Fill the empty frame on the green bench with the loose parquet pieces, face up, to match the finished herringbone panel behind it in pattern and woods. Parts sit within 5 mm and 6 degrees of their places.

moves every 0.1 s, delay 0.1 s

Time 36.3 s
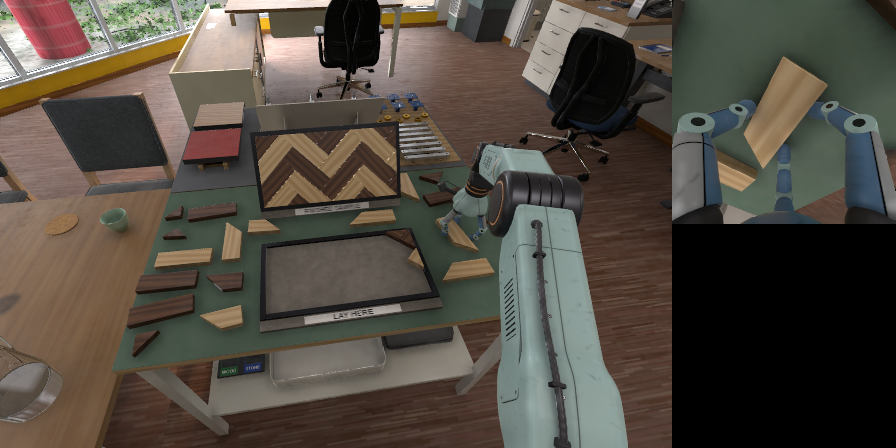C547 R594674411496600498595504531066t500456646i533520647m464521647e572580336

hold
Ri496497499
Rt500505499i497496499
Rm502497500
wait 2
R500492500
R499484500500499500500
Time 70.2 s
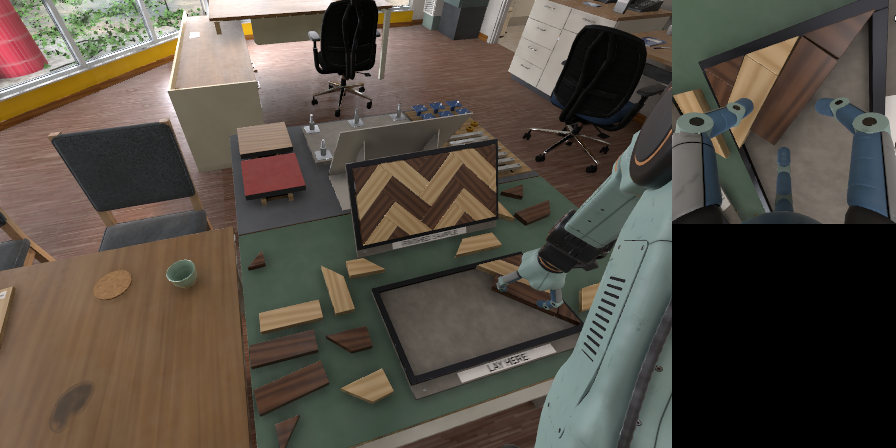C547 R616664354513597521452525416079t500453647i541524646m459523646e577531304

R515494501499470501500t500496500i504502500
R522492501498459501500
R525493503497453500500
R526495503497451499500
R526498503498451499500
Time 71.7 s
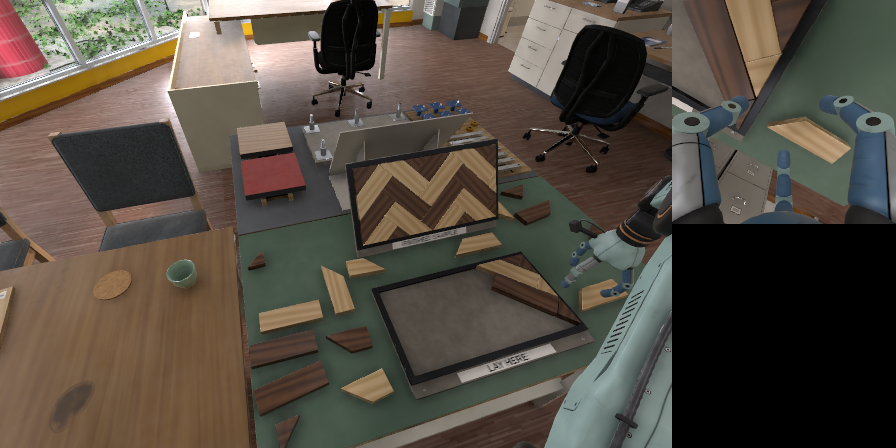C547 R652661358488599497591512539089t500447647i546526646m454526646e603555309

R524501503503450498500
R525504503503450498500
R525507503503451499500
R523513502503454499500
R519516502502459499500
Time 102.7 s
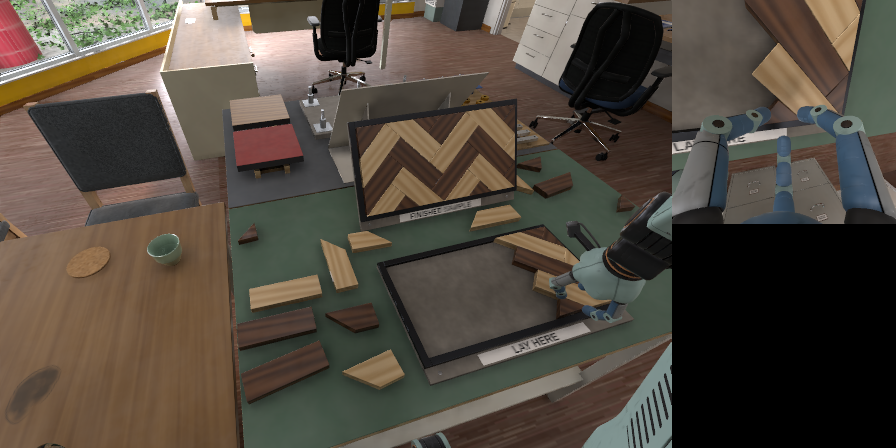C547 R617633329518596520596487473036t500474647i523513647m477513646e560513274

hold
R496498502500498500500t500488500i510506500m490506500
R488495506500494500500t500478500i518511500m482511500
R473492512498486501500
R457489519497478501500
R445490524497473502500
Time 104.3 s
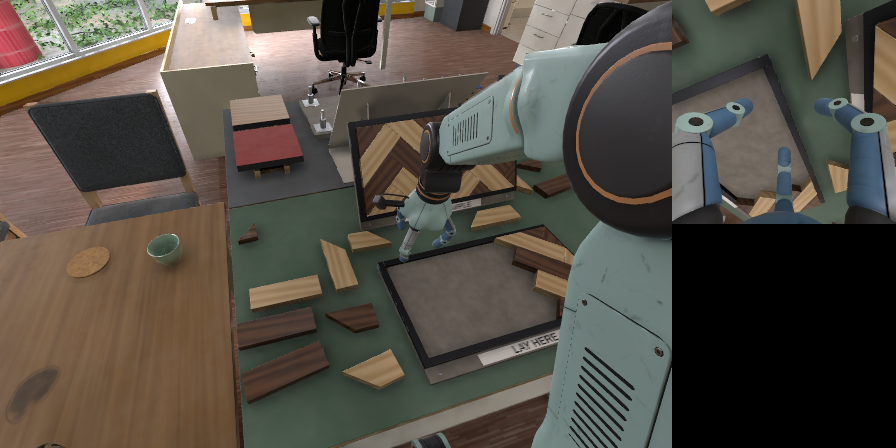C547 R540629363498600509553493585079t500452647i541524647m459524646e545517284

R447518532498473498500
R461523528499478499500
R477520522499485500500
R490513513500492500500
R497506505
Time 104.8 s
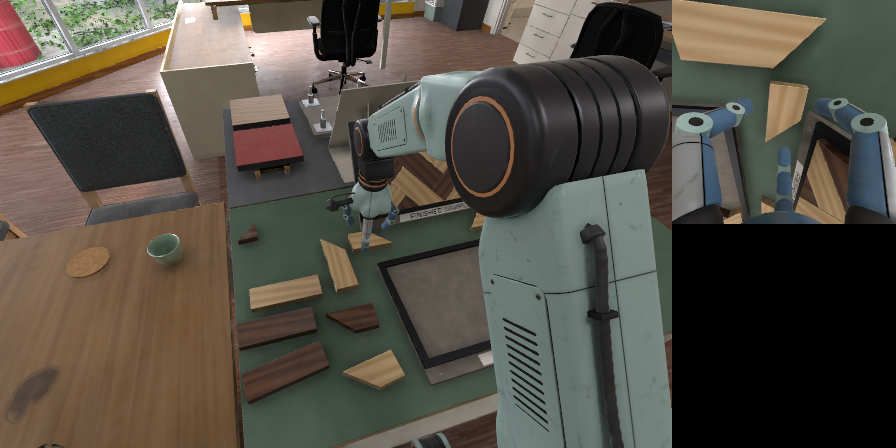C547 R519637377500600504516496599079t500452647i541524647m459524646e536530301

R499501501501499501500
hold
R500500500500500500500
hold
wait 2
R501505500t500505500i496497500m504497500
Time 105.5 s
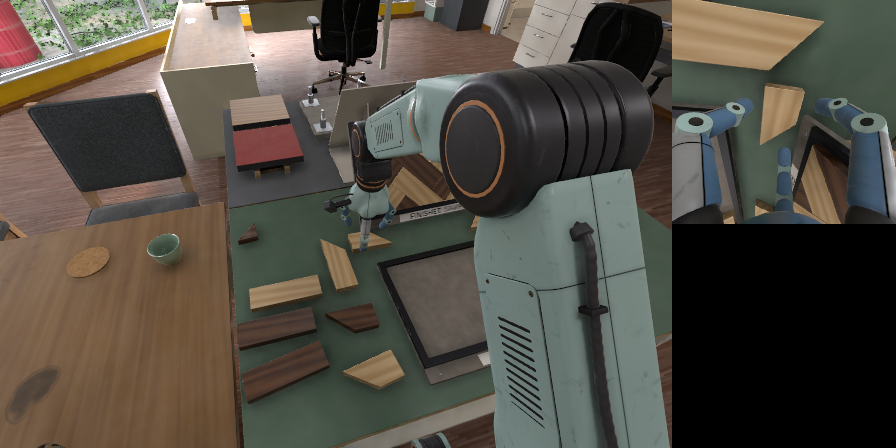C547 R519638378499600505514496599079t500452647i541524647m459524646e536531302

R502510500
R501512501t500505500i496497500m504497500
R500512501t500505500i495497500m504498500
R500509500t500505500i495497500m504498500
R500505500t500505500i495497500m504498500
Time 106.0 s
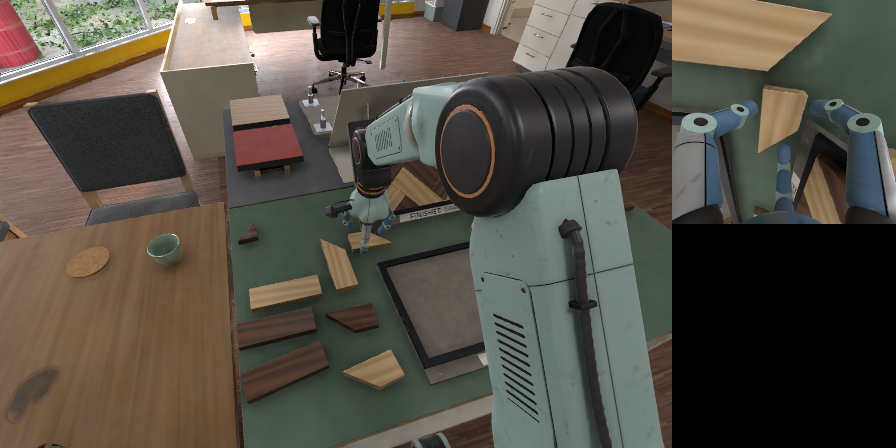C547 R519643378499600505514496599068t500458647i536521647m463521647e535533304

R500502500t500505500i495497500m504498500
Rt500506500i495497499m504497500
Rt500501500i499499499m504497500
Rt500502499i497498499m501499500
R500499500t500505498i493496498m505497498
R500492500m504497499
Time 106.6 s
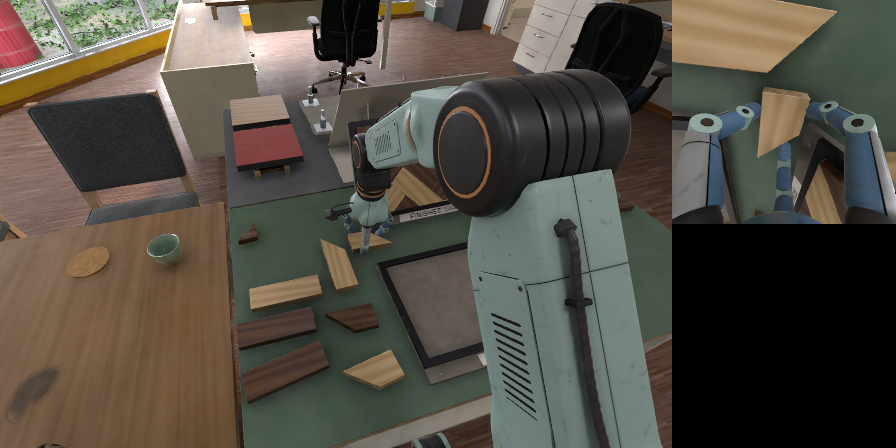C547 R519644378499600505514496599058t500463647i531518647m468518647e535533304

R501484500500501500500i494496499
R507475496500506500500i496495499
R516469491501513500500
R531471483502524500500
R544478476503534500500
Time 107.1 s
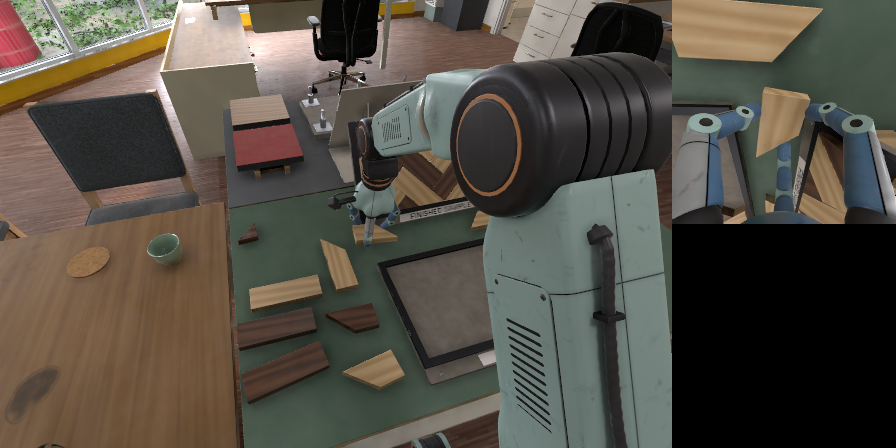C547 R521636376499600505521495598056t500463646i530518647m469518647e538528299

R551487472503539500500
R553495471503540499500
R554499471503541498500
R554499471503541497500
R554499470502540496500i497495499
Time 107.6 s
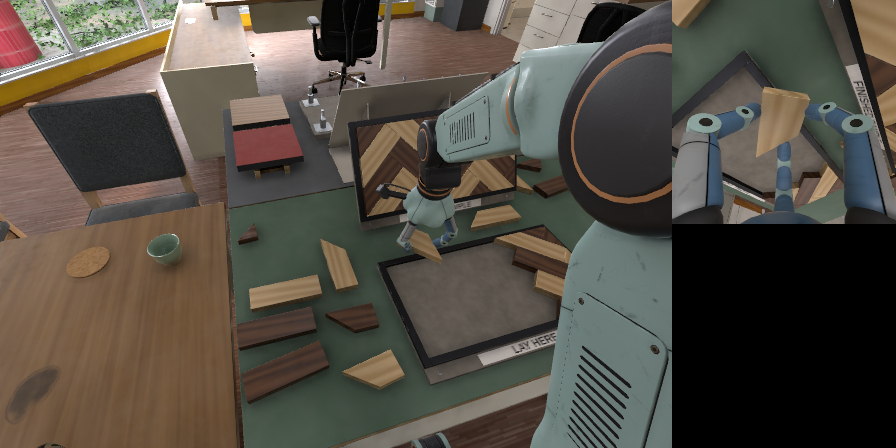C547 R549628361506599510581489557056t500463646i530518647m469518647e546517283

R555499470502540496500
R555500471501541496500
R555500471500541495500
R554499472500540495500
R553500473500540495500
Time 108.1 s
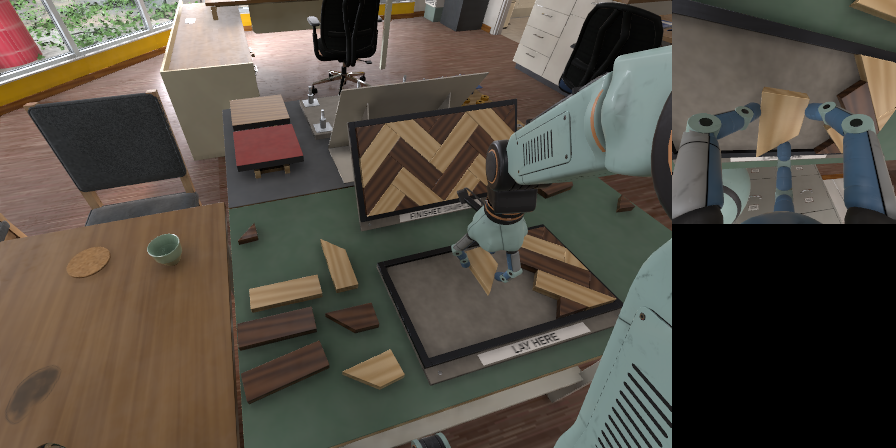C547 R579627344518598504597483484056t500463646i530518647m469518647e550513275

R551507473499538495500
R544514478498534496500
R531514484498525497500
R519511490499515498500
R509505496500507498500
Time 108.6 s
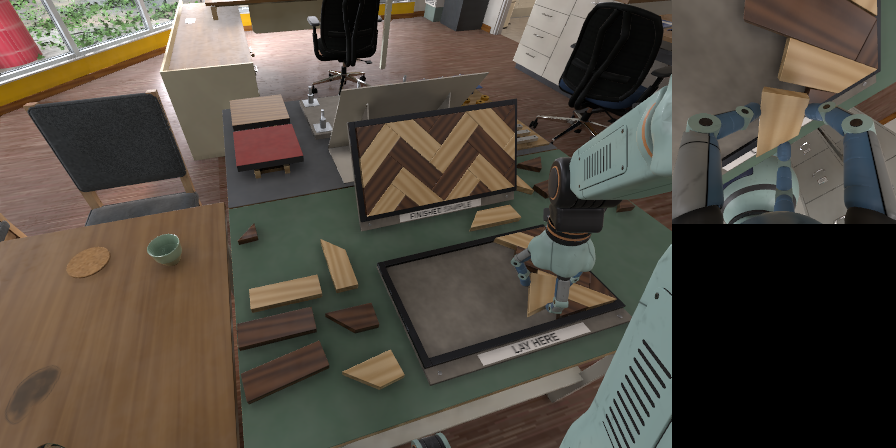C547 R603631331522597489566477429056t500463646i530518647m469518647e556515279

R503502499
hold
hold
Rm502497499
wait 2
R499503500499500501500
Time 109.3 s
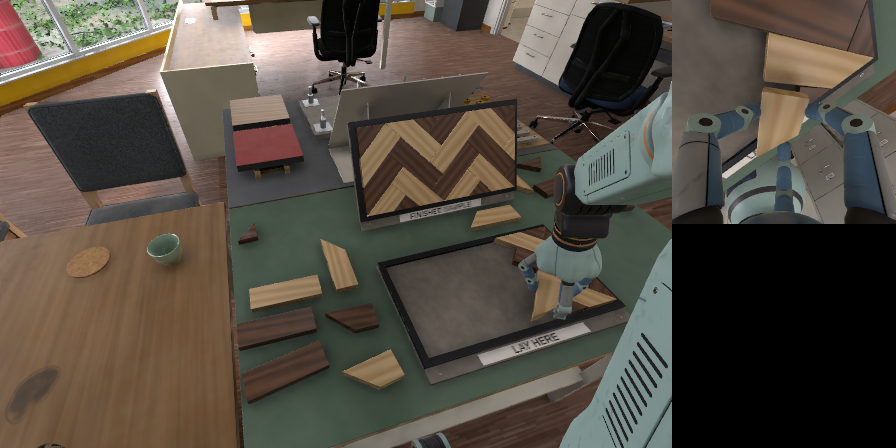C547 R606633329523597488562476425056t500463646i530517647m469518646e558516281

R498507500499499501500
R499509501
R500510500
R500510500
R500510500
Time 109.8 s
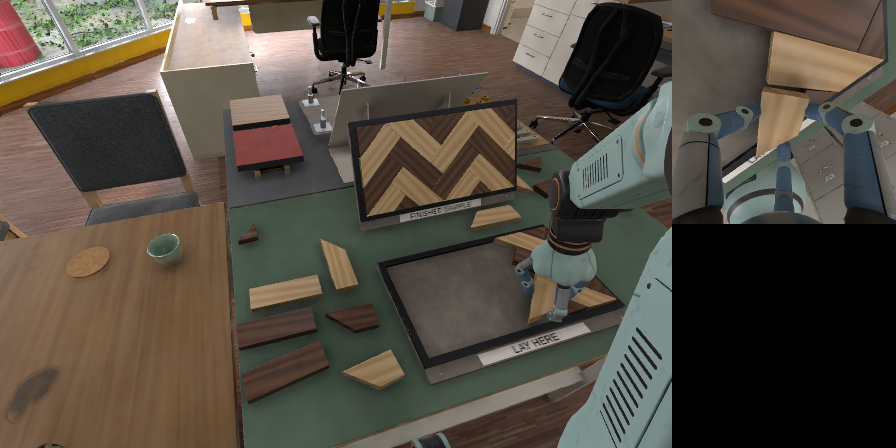C547 R606636330522597487562476426056t500463646i530517647m469518646e559517283

R501507500
R502504500
R503502500
R503501500
hold
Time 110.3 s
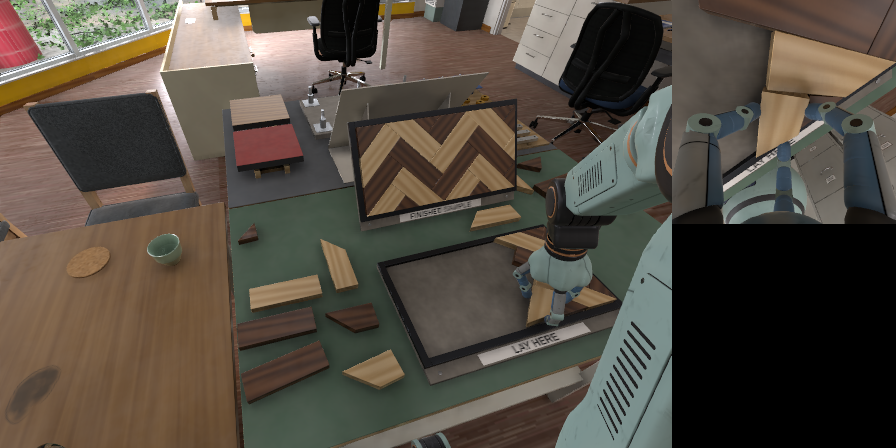C547 R606640330522597487562476426056t500463646i530517647m469518646e560518285

hold
R500500500
hold
Rt500504499i497496499m501498499
Rt500501500i499499500m500499500
R501500500t500499500i501501500m499501500
Rt500497500i503502500m497502500
Rt500496500i504502500m496502500
hold
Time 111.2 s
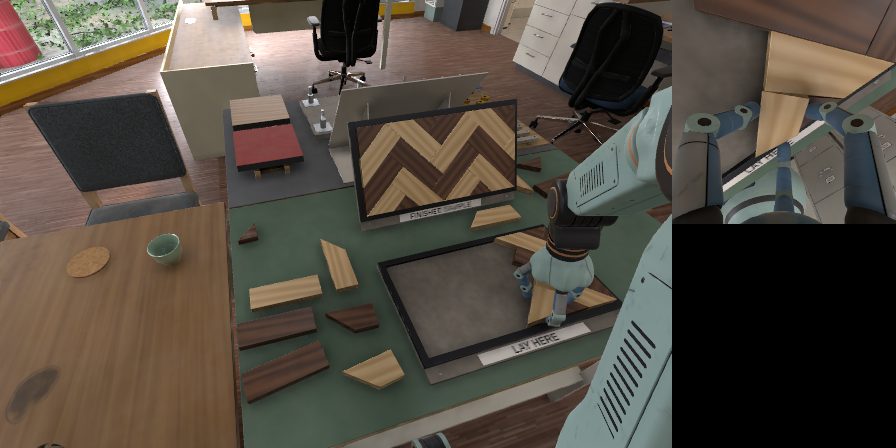C547 R607640330522597487562476426058t500461647i531518647m468518646e560518285

Rt500499500i504502500m498501500
hold
Ri502501500m499501500
R504500501
R506500502
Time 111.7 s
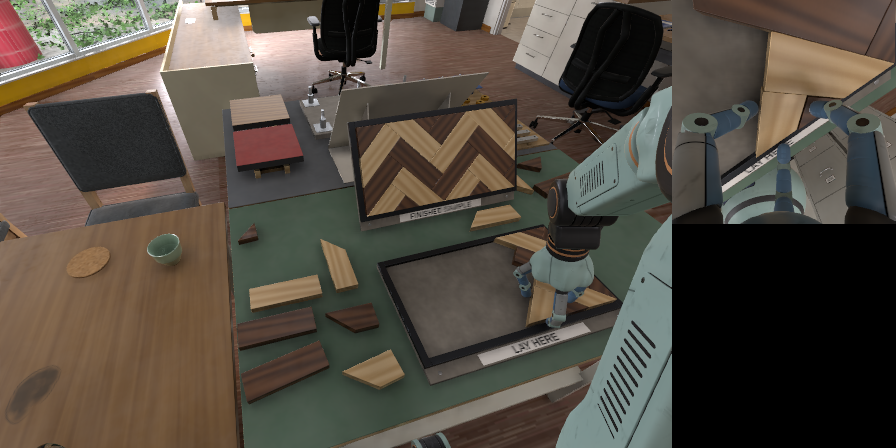C547 R607640330522597487562476426066t500458647i536521647m465520646e560518285

R503497501
R498493499
R496488499
R498486499
R500487500
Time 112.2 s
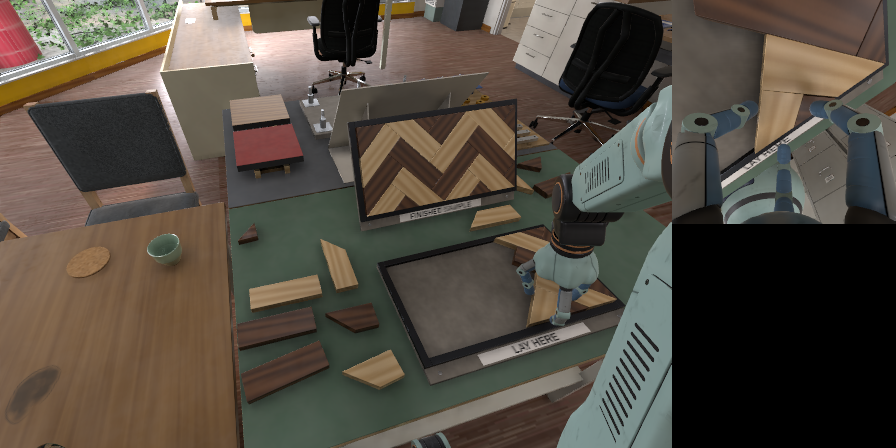C547 R608637330522597487562476426067t500458647i536521647m464521646e560517284

R500489500
hold
hold
R500500500
hold
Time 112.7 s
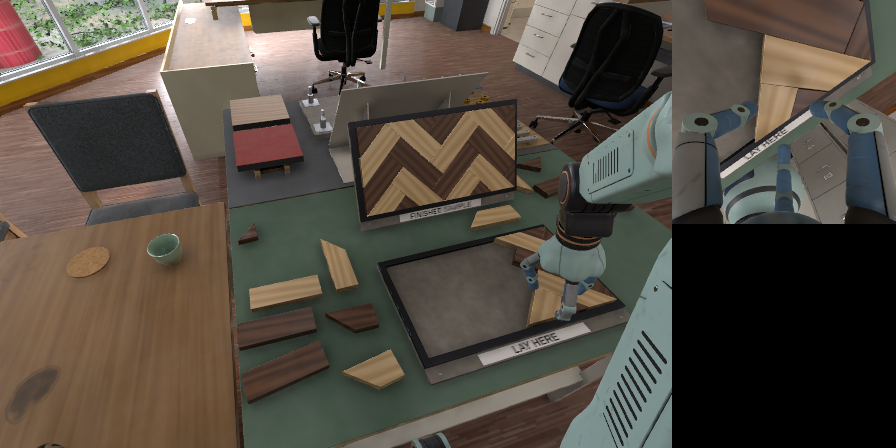C547 R607633330522597487562476426067t500458647i536521647m464521646e559516281

R498499500500499501500t500494500i505503500m495503501
R491495500500495501500t500489500i510505500m490506501
R480490499500488501500m491505500
R463485497501478502500t500494500
R447484496501469503500
R437490496501464504500
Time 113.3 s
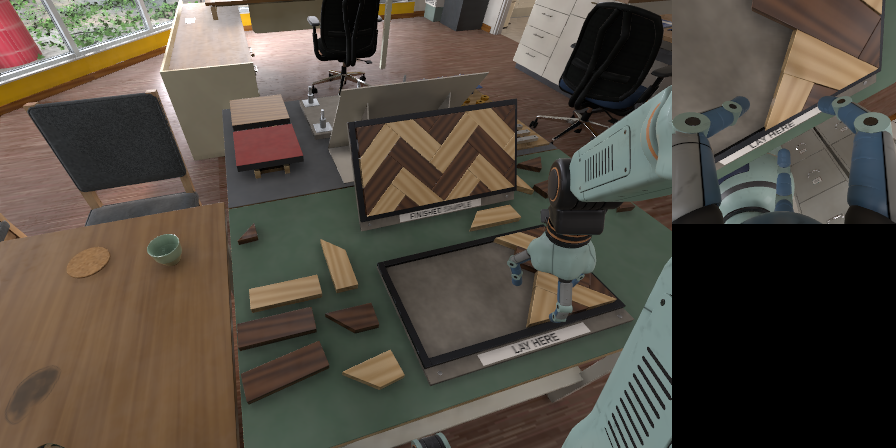C547 R598629329522597492576478439087t500448647i545526647m455526647e553513274

R434498496500464505500
R433501496499463505500
R432502496499462506500
R433502496498463506500
R433502496498463505500
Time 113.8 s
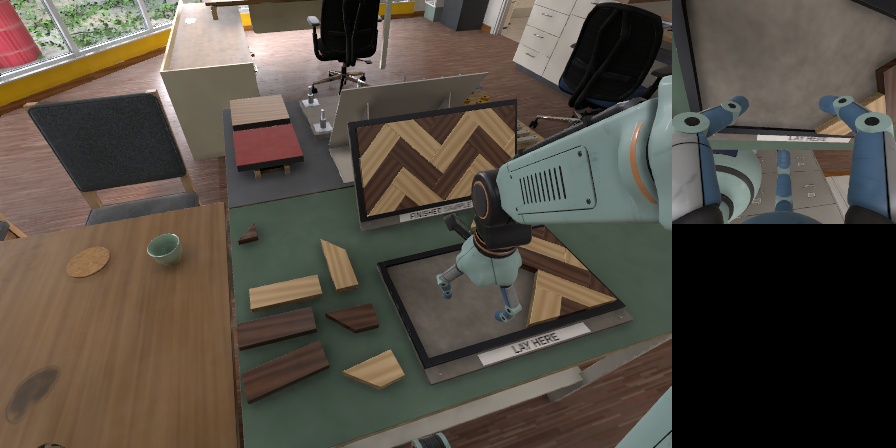C547 R563627328516599506599484502089t500447647i546526647m455526647e547508259

R433502497497463505500
R432502497496463505500
R432502497496463504500
R432502497496463504500
R431503497495462504500
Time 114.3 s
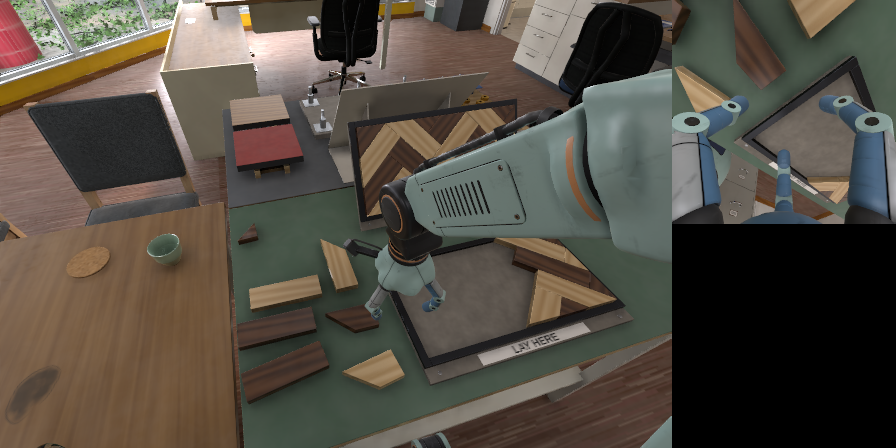C547 R526628326505600507575491566089t500447647i546526647m455526647e546509260

R431503497495463503500
R431502497495463502500
R433503497495463501500
R437512497496464501500
R444522498496468500500
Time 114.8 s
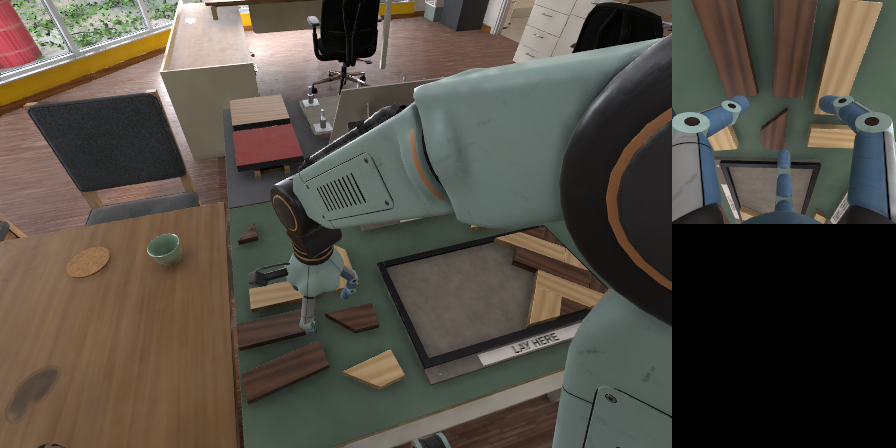C547 R489629325500600500514500599089t500447647i546526647m455526647e534514273

R460523499497477500500
R476518499499486501500
R489510499500493501500
hold
hold
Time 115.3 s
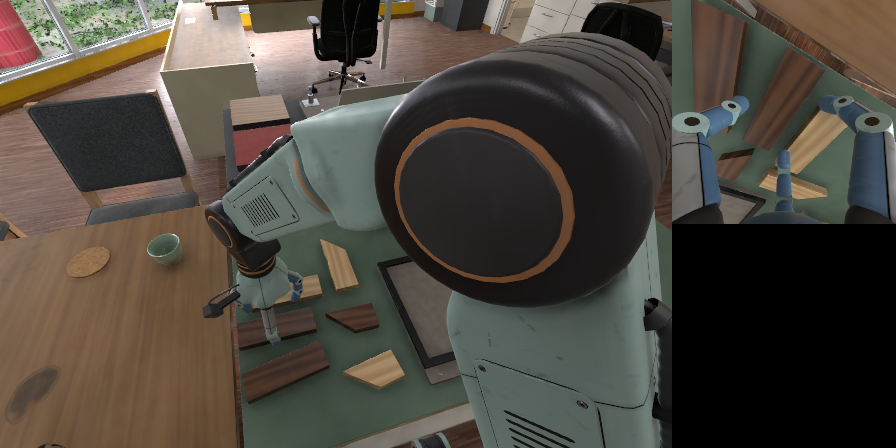C547 R470638324502600496476504597089t500447647i546526647m454526647e521522282

hold
hold
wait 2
R501505500t500505500i496498500m504498500
R503510500
R502513500t500505500i496498500m504498500
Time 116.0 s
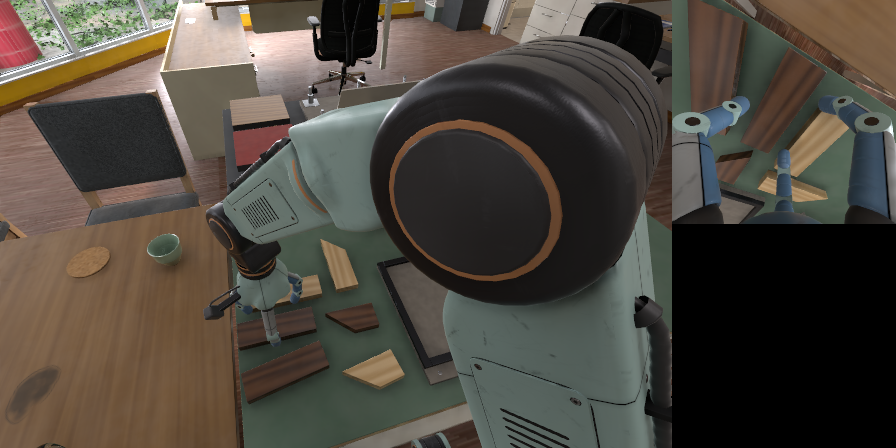C547 R471639324501600496476504597085t500450647i544525647m456525647e520522282

R501513500t500505500i496498500m504497500
R501509500t500505500i496498500m504497500
R501505500t500505500i496498500m504498500
R500502500t500505500i496498500m504498500
Rt500505500i495497500m504498500
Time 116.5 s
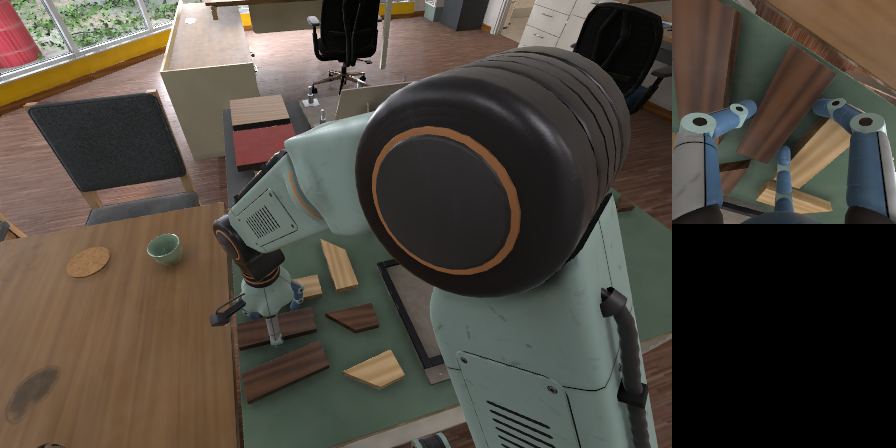C547 R471644324502600496476504597072t500457647i539522647m462522647e519524284

Rt500500499i495497500m504498500
Rt500499500i500500499m504497500
Ri501500500m504497500
Rm504497500
Rm504497500
Rt500503499i497498499m502498499
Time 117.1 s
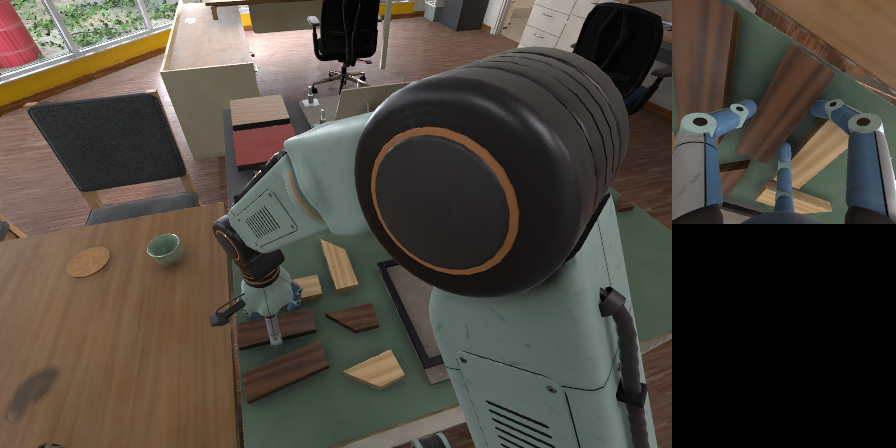C547 R471644324501600496476504597067t500456647i537521647m467520647e519524284

Rt500506499i494496499m504497499
hold
Rm504496499
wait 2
R500493500i499497499m502496499
R502484500
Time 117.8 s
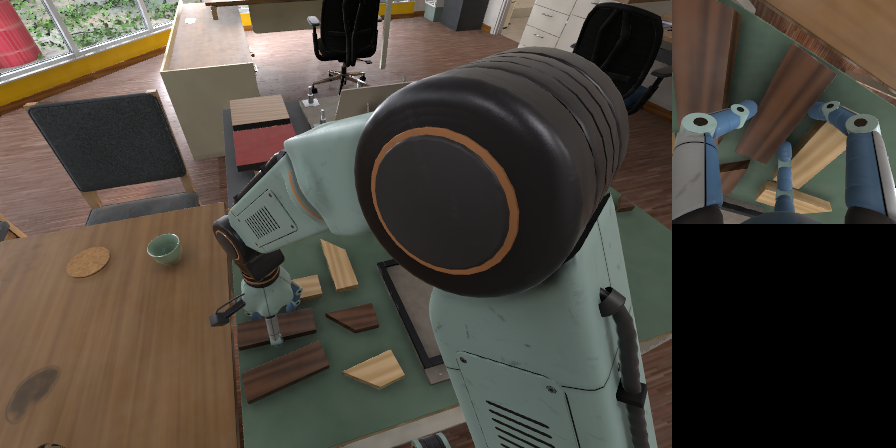C547 R471644324501600496476504597062t500458647i533520646m469519646e519524284

R509474501499498500500
R520468503499496500500
R538469506499493499500
R553475508498490499500
R562486509498488498500
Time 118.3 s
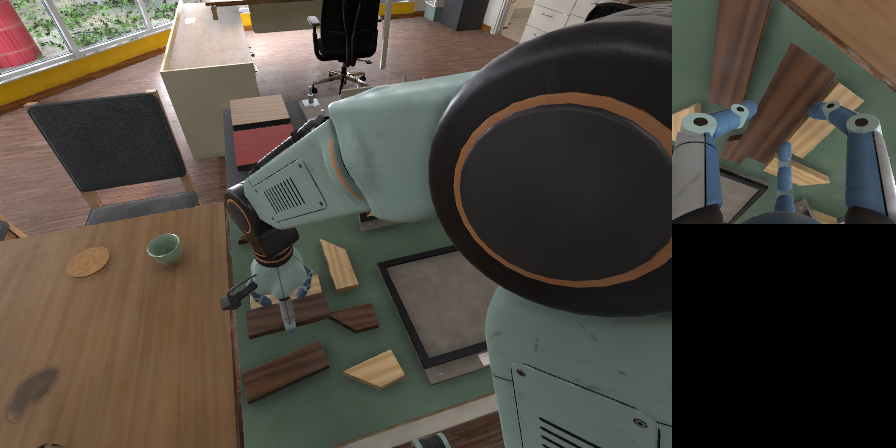C547 R478632325501600495472505596062t500457647i533520646m469519646e528517278

R566495510498487497500
R567499510498487497500i500497500m501495499
R569500510498487497500
R569500509498488497500
R568500509498488497500
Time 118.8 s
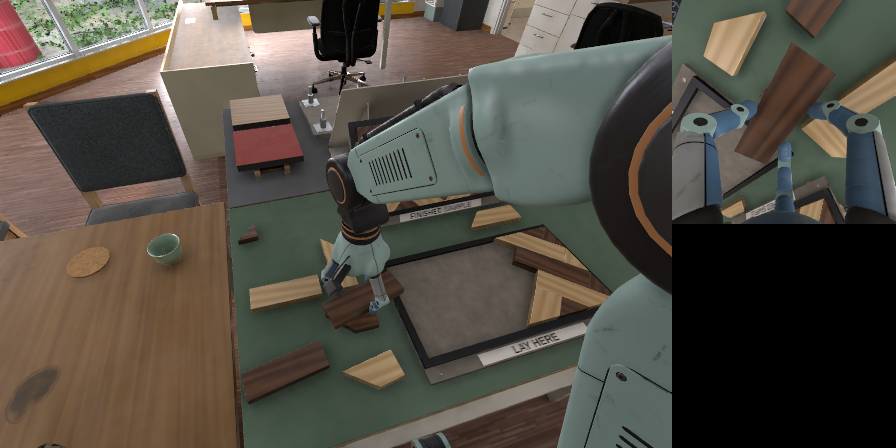C547 R516627330505600493449509585062t500457647i533519646m469518646e541512271

R567500510498487496500
R567500510498487496500
R567500510499488496500
R568500510499488496500
R569500509499487496500
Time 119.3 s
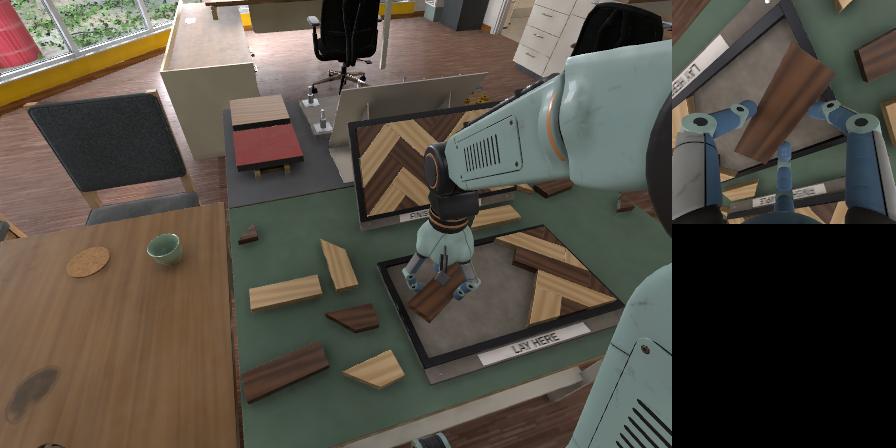C547 R553627335511599492431514571062t500457647i533519646m469518646e546512271

R566501509499487497500
R562509509499488497500
R554517508500489496500
R539517506500492497500
R524511503500495498500
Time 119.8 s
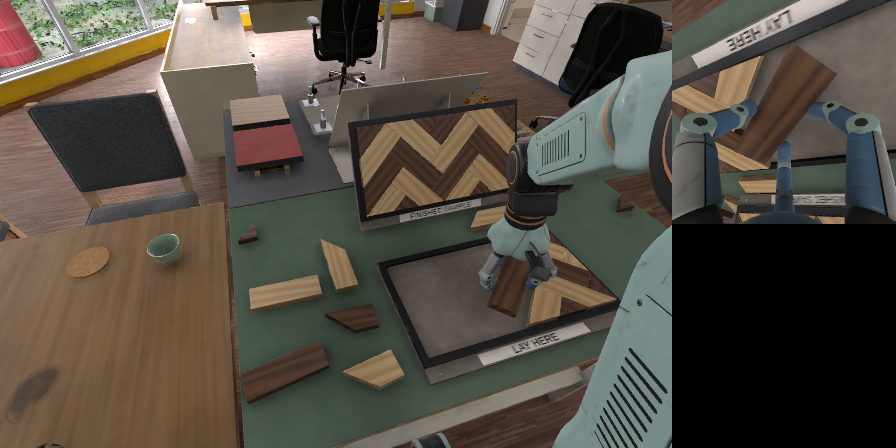C547 R587630339517598493417518553062t500457647i533519646m469518646e553515279

R511506502
hold
hold
R500500500500500499500
hold
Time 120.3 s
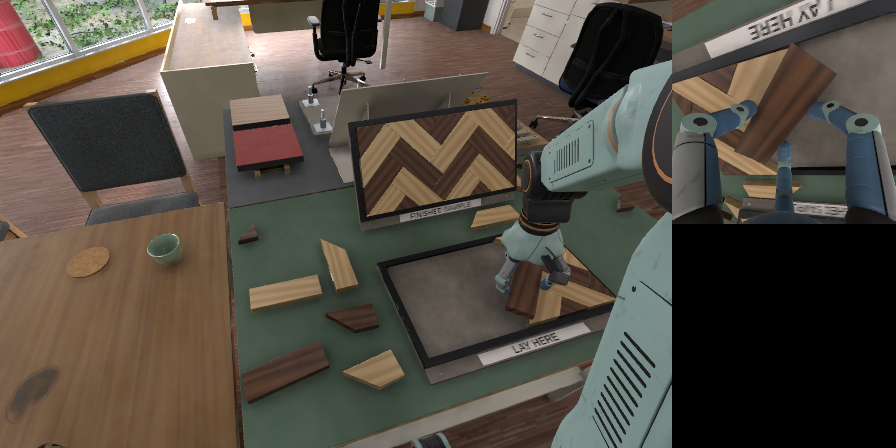C547 R594633340519598494415519549062t500457647i533519646m469518646e555516283

hold
hold
R499503499501499501500
R499507499501498502500
R500509500
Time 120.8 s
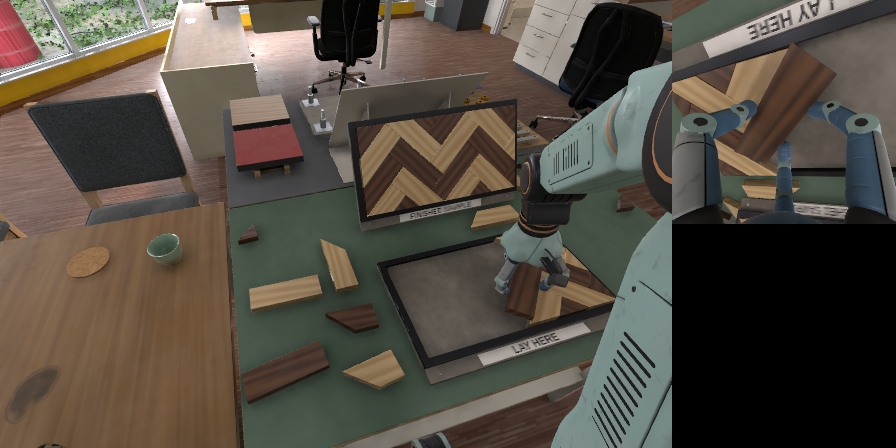C547 R593634340518598495415519549062t500457647i533519646m469518646e555516283

R500510500
R499510500
R500509500
R501506500
R502504500
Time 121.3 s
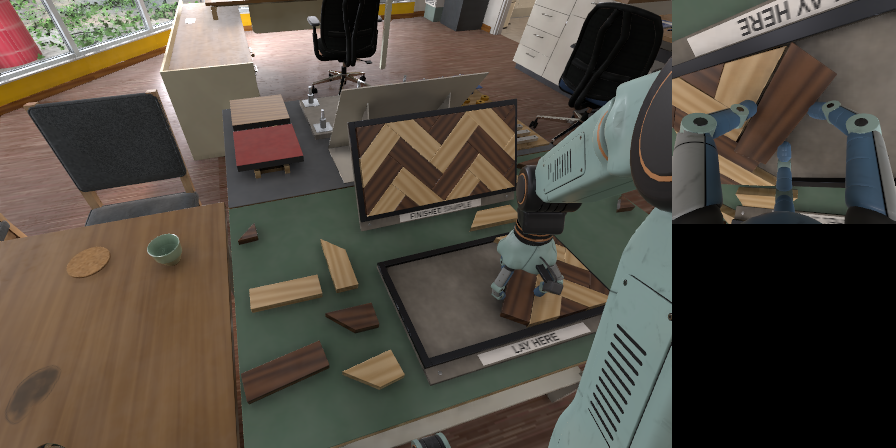C547 R594639340518598495414518548062t500457647i533519646m469518646e556518286

R503503500
R503501500
R502500500
hold
hold
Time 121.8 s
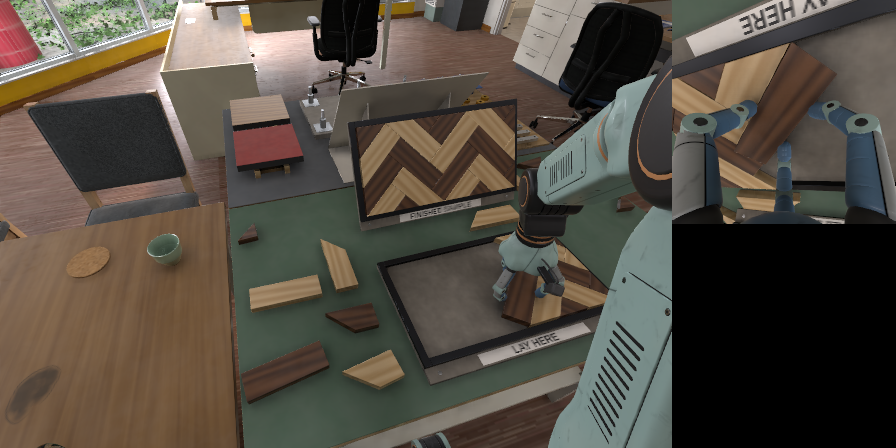C547 R595640340518598495414518548062t500457647i533519646m469518646e557519287

Rt500504499m501497500
R500500500t500501500i500499500m500499500
Rt500499500i501501500m499501500
Rt500497500i503502500m497501500
Rt500495500i505503500m495502500
Rt500496500i506503500m492504500
Rt500499500
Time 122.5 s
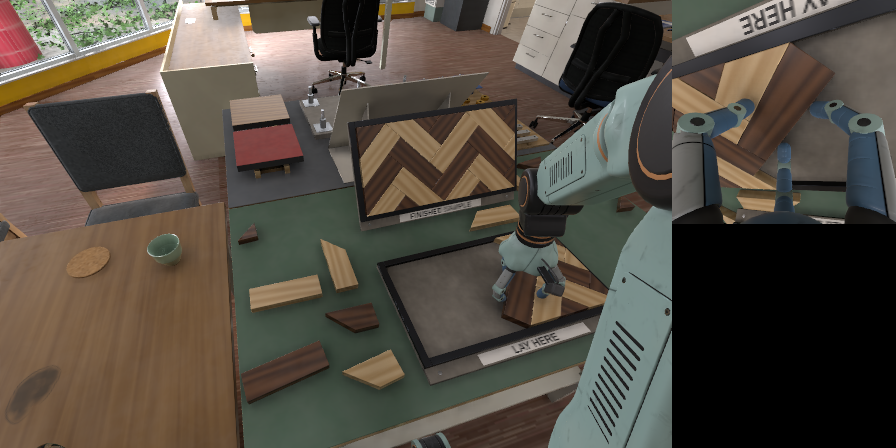C547 R595640340518598495414518548068t500454647i536521646m466520646e557519287

hold
R501500500
R504500501
R505500502
R502497501
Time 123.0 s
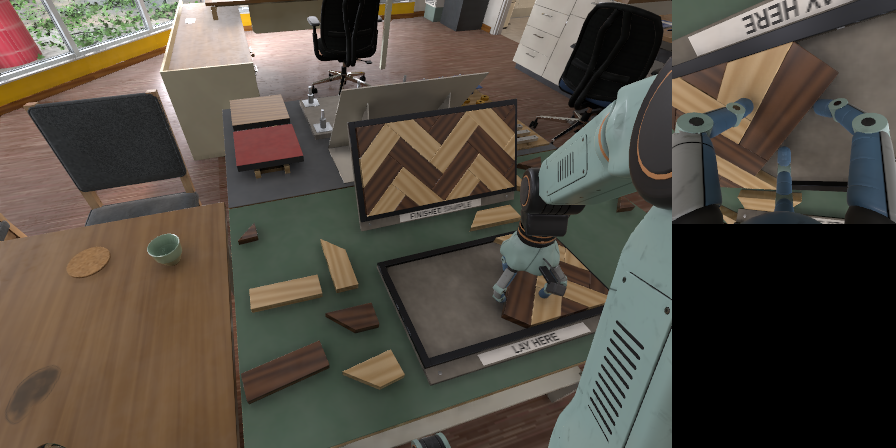C547 R596640340518598495414518548077t500453647i540523646m460523646e558519287

R498493499
R497488499
R498486500
R500487500
R500489500
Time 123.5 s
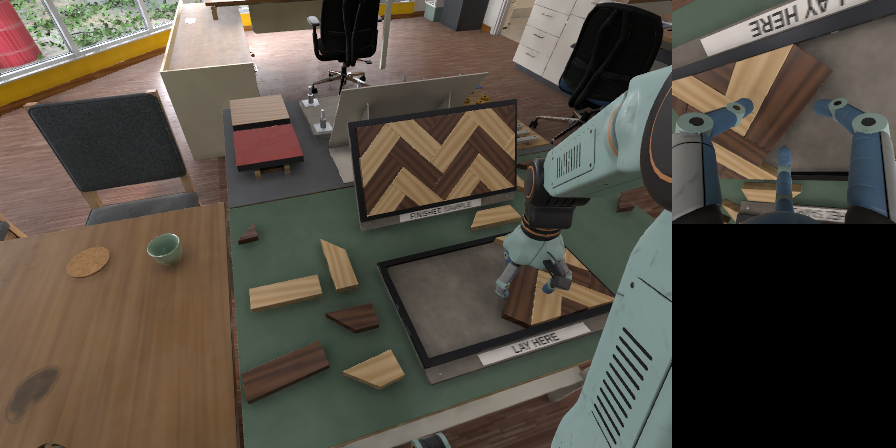C547 R595635340518598495414518548077t500453647i540523646m460523646e557517284

R500494500
hold
hold
R491496500500495501500t500495500i506503501m494503501
R480492499500488501500t500494500
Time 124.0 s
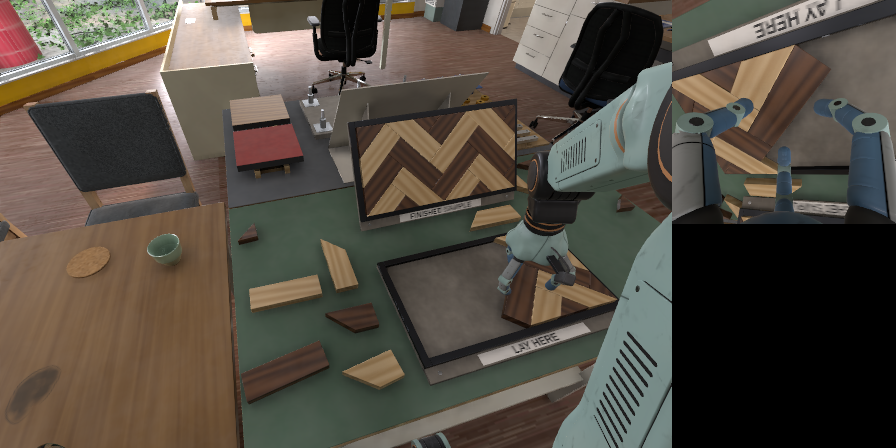C547 R595633340518598495414518547077t500453647i540523646m460523646e556516282

R462488498500478501500m495503500
R447486498500470502500i502501500
R439491498500466502500
R435498498499464502500
R433501498499464503500
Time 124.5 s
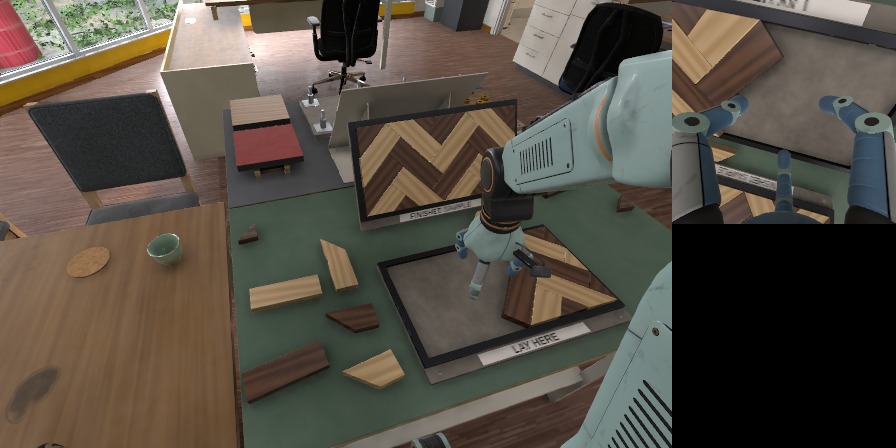C547 R569627340516599504401516500090t500447647i546526647m454527647e549512272

R432501498499464503500
R433500498498464503500
R434501497498464502500
R433501498498464502500
R432501498497464502500
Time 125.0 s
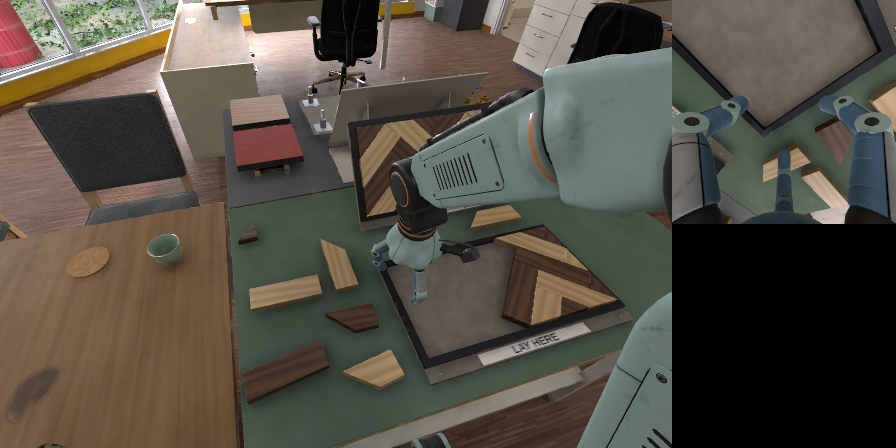C547 R533628339509599509424513437090t500447647i546526647m454527647e544511268

R433502498497464502500
R434501499497464502500
R433501499497463502500
R434503498498464501500
R439513498498466501500
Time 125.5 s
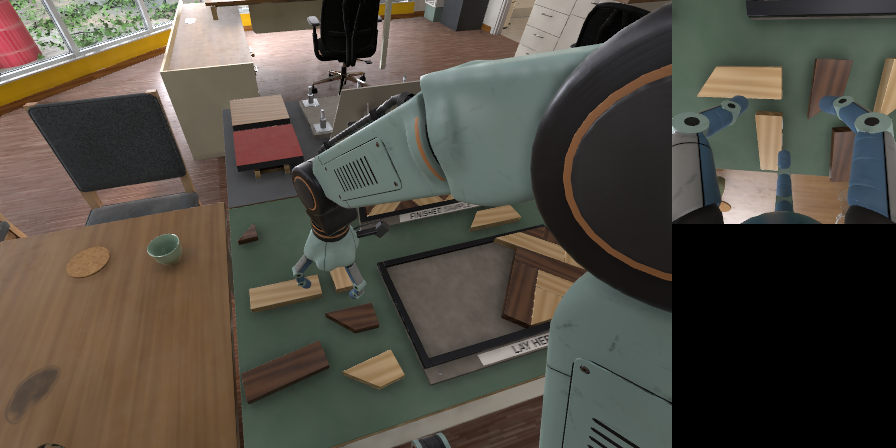C547 R496628339502600508482508402090t500447647i546526647m454527647e536514275

R446523499498470501500
R461523500498478501500
R476518499499486501500
R490510499500494501500
R497503500
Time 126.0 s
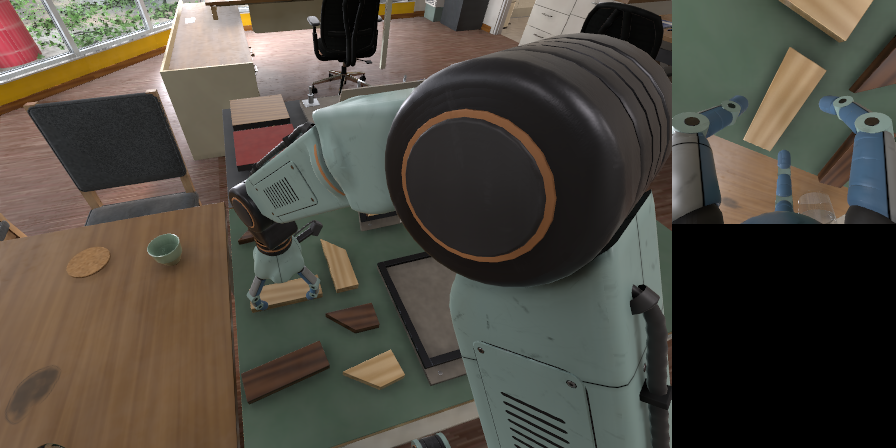C547 R475638338499600505524505403090t500447647i546526647m454527647e523522284

hold
R500500500500500500500
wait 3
R501505500t500505500i496498500m504497500
R502511500
R501513500499500500500t500505500i496498500m504497500
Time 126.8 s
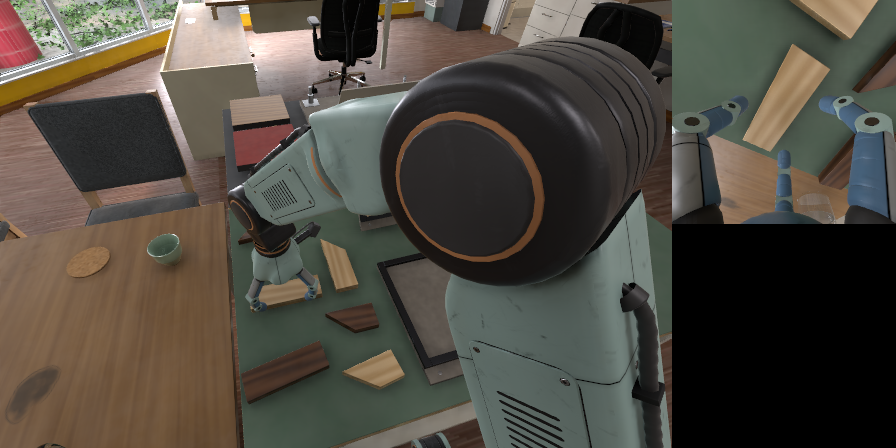C547 R474639338499600505524505403088t500448647i545526647m455526647e522523285

R500512500t500505500i496498500m504498500
R500509500t500505500i496497500m504498500
R500505500t500505500i496497500m504498500
Rt500505500i496497500m504498500
R500501500t500505500i495498500m504497500
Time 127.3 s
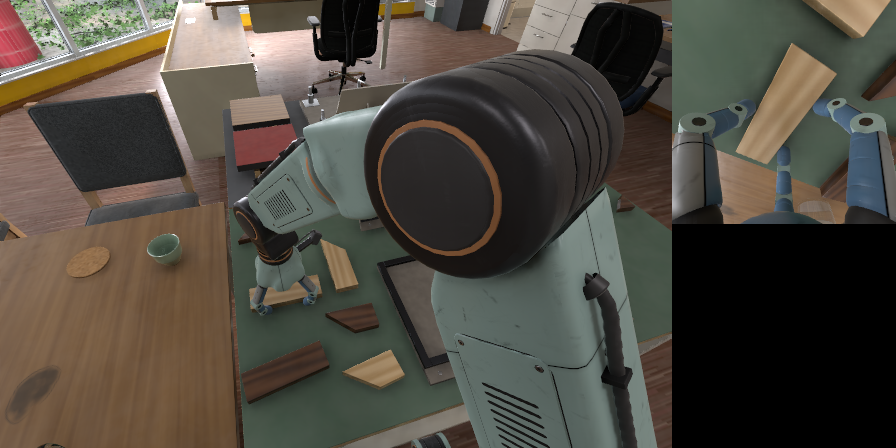C547 R475644338499600504524504403073t500456647i539522647m461523647e520525287

Rt500501500i495498500m504497500
Ri500500499m504497500
Rm504497500
Rm504497500
Ri501500500m505497500
Rm501499499
Rt500505499i495497500m504497499
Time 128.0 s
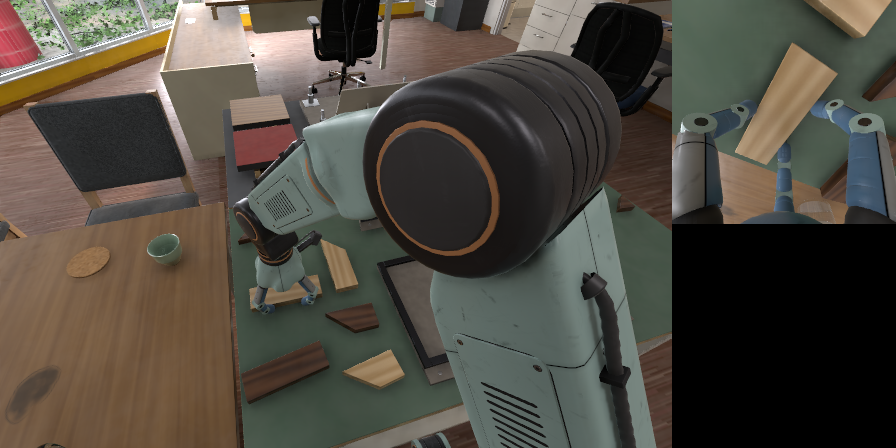C547 R475644338499600504524504403067t500457647i537521646m467520647e520525287

Rt500506499m504496499
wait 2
Rm503496499
Ri499497499m503495499
R500499500
R501492500
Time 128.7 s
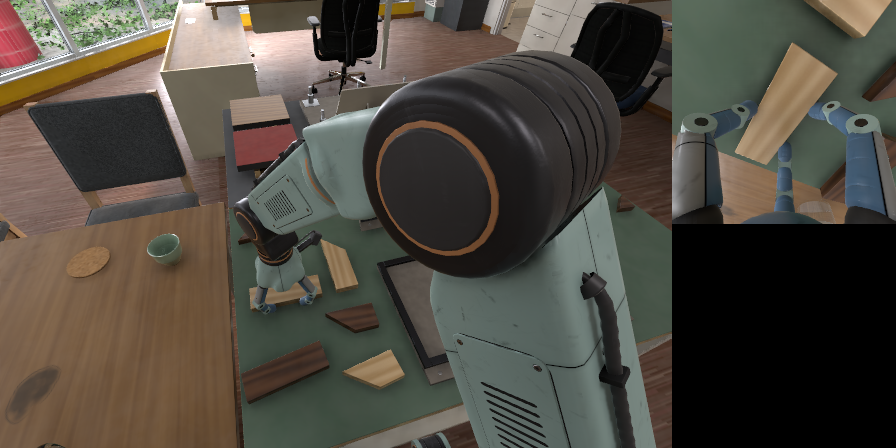C547 R475644338499600504524504403063t500458647i533520646m468520647e520525287

R502484500500501500500
R508474501501506501500
R518468503501512501500i500497500m502495499
R535470506502521500500
R550477508502530499500
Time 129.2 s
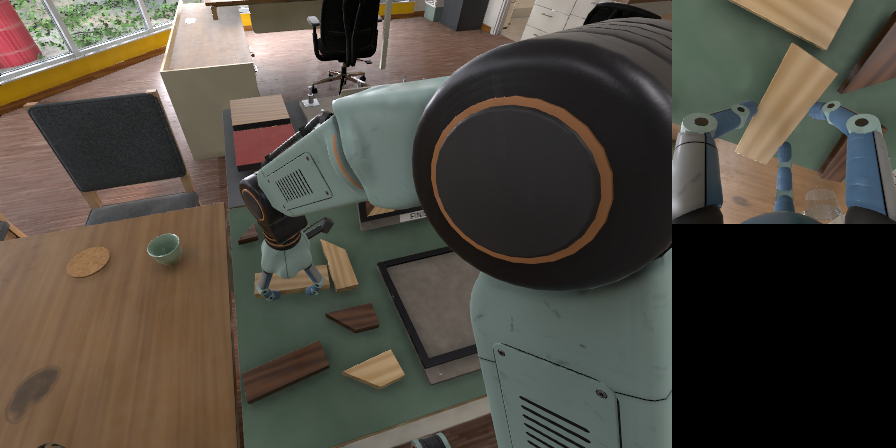C547 R481632339499600506510506401063t500458647i533520646m468519646e526520282

R558487510503534499500
R561495511503536499500i497498500m504497499
R562499511503536498500
R563500511503536497500
R564500511503537497500
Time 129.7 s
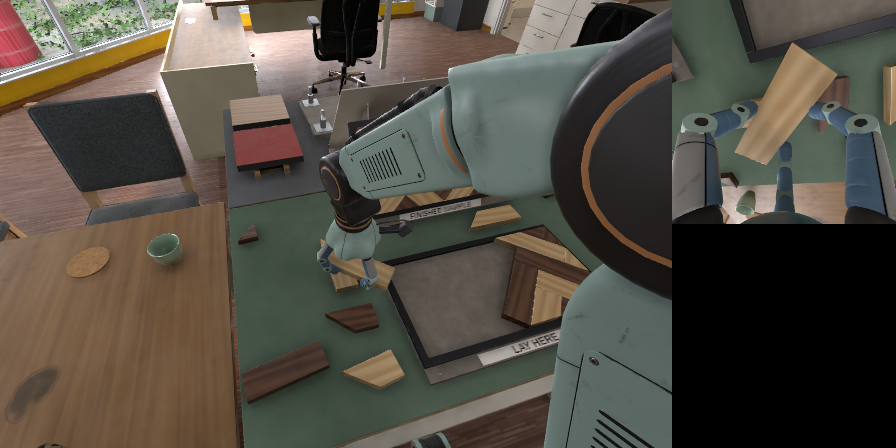C547 R513627344505599510448511415062t500458647i533520646m469520646e538514275

R563500511502536497500
R563500511502536496500
R563500512502537496500
R564500512501537496500
R563500512501536495500
